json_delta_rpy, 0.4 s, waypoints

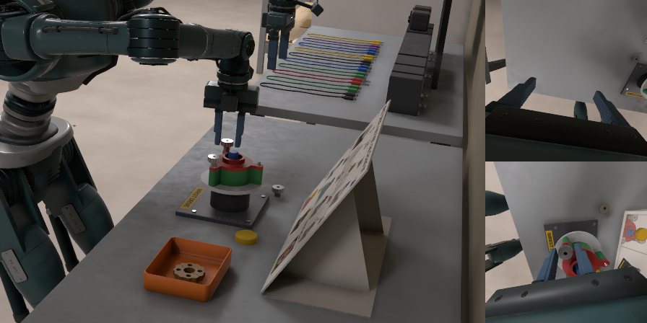R 421 14 957, -1 0 -100, 99 16 -1, 32. L 440 352 1062, 0 0 -100, 0 -100 0, 110. Base. Camera 841 -1533 1540, -22 90 -37, 96 27 8

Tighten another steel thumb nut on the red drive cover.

{"right": {"position": {"x": -0.3, "y": 0.4, "z": 0.5}, "rotation": {"roll": 0.0, "pitch": 0.3, "yaw": 4.5}, "grip": 0.36}, "left": {"position": {"x": 0.2, "y": 0.0, "z": -0.1}}, "base": {"forward": -0.2, "left": 0.1, "turn_left": 0.0}}
